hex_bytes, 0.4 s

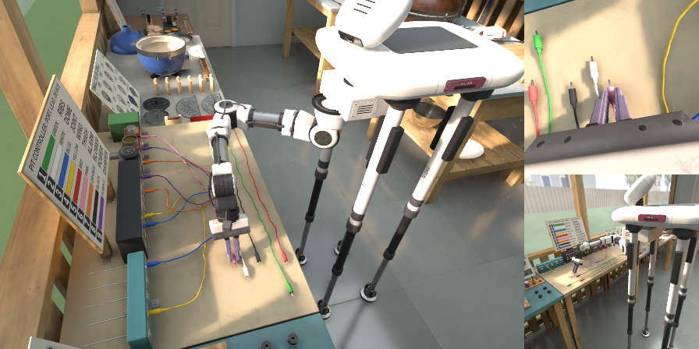R -40 863 581, 15 87 -48, -95 0 -31, 12. Base. Camera 882, 4 67 74, 100 -5 0

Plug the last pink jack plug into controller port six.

89E8A257B7757F4921FF5800800800
